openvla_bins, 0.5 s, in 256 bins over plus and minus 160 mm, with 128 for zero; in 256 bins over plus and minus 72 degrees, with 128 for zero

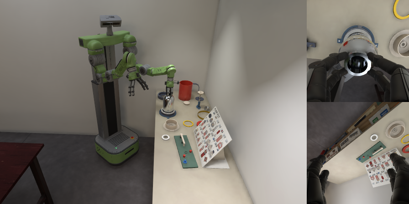R -107 -80 1462, 27 94 20, 67 -34 66, 126, tips 18 -74 147, 18 74 147, -18 74 147, -18 -74 147. L 152 -74 1912, -3 87 49, 7 49 -87, 36, tips 19 25 146, 18 -27 146, -18 -27 146, -18 26 146. Base. Camera 1086, 2 -87 -49

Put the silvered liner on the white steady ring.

128 128 128 128 128 128 255 128 128 128 128 128 128 128 128 128 128 128 128 127 135 131 128 128 128 48 129 151 137 126 97 144 126 96 145 126 158 142 128 128 128
